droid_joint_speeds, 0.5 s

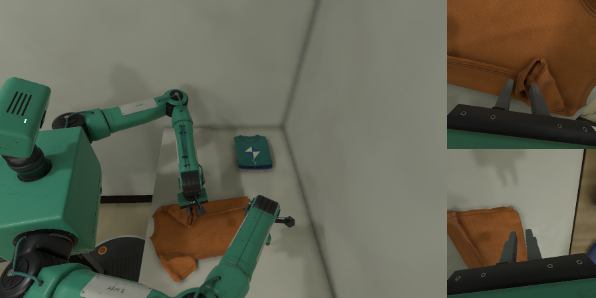R joints 109 30 -121 88 -72 70 -125, 653 -174 141, -1 1 -100, -8 -100 -1, 16. L joints 86 24 -103 114 81 -79 5, 460 32 55, 0 1 -100, -100 -6 0, 30. Torso joints 610. Base. Camera 428 -515 1018, 18 66 -73, 97 -22 4

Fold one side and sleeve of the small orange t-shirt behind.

[0.00, 0.00, 0.00, 0.00, 0.00, 0.00, 0.00, 0.85, -0.04, 0.00, -0.03, -0.01, -0.06, 0.03, -0.01, 0.73, 0.000, 0.000, 0.000, 0.000]
